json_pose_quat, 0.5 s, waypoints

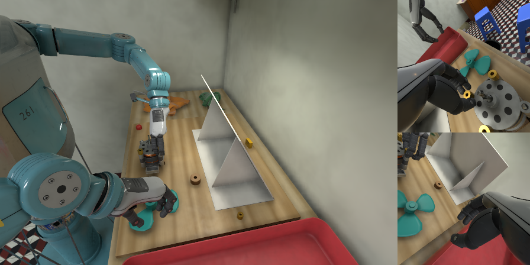R 429 -308 166, 0 0 -100, 92 39 0, 32, tips 15 23 124, 24 70 125, 6 70 126. L 452 -33 113, 0 1 -100, 3 100 1, 19, tips 17 -29 124, 24 -63 125, 6 -64 125. Base. Camera 482 -544 547, 16 79 -60, 98 -20 1
{"right": {"position": [0.429, -0.308, 0.166], "rotation": [0.002, 0.552, 0.834, 0.001], "gripper": 0.032, "thumb": [0.015, 0.023, 0.124], "index": [0.024, 0.070, 0.125], "middle": [0.006, 0.070, 0.126]}, "left": {"position": [0.452, -0.033, 0.113], "rotation": [0.002, 0.017, 1.000, 0.004], "gripper": 0.019, "thumb": [0.017, -0.029, 0.124], "index": [0.024, -0.063, 0.125], "middle": [0.006, -0.064, 0.125]}, "base": [0.000, 0.000, 0.000]}

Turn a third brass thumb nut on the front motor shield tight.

{"right": {"thumb": [0.015, 0.024, 0.124]}, "left": {"rotation": [-0.001, -0.363, 0.932, 0.002], "thumb": [0.016, -0.030, 0.124]}}
